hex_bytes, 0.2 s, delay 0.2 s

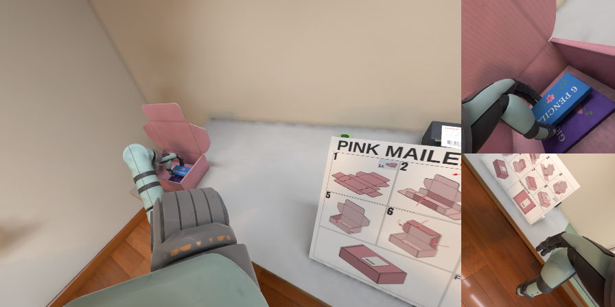R 393 351 -314, 0 100 0, 36 0 93, 66, tips 13 0 104, 18 78 106, 3 79 105. L -351 451 529, 1 100 2, -43 2 -90, 45, tips 12 -8 104, 18 -65 105, 4 -66 105. Base. Head 71 34. Camera 494, -15 61 78, 97 24 0

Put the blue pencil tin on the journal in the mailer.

8008008008008008002D88008008008008008008008008008037FE8078008008006EC7F28EA81A80276581A8007B380D800800800800800
